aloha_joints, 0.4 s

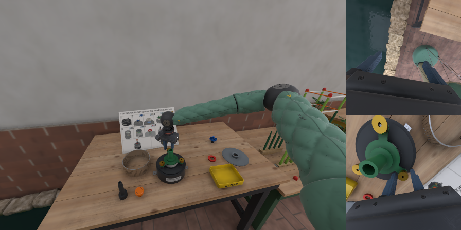R joints 103 38 -114 109 -85 71 -73, 727 -119 119, 0 0 -100, 62 78 -1, 36. L joints 114 106 -88 134 103 -113 30, 387 578 342, 0 0 -100, 0 -100 0, 110. Torso joints 631. Base. Camera 149 -16 641, 88 -19 -44, -21 -98 0
[1.994, 1.853, -1.537, 2.334, 1.795, -1.964, 0.523, 1.00, 1.800, 0.660, -1.996, 1.901, -1.489, 1.247, -1.278, 0.33, 0.631, 0.000, 0.000, 0.000]

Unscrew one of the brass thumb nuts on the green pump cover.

[1.994, 1.853, -1.537, 2.334, 1.795, -1.965, 0.524, 1.00, 1.817, 0.655, -2.022, 1.901, -1.474, 1.223, -0.410, 0.33, 0.630, 0.000, 0.000, 0.000]
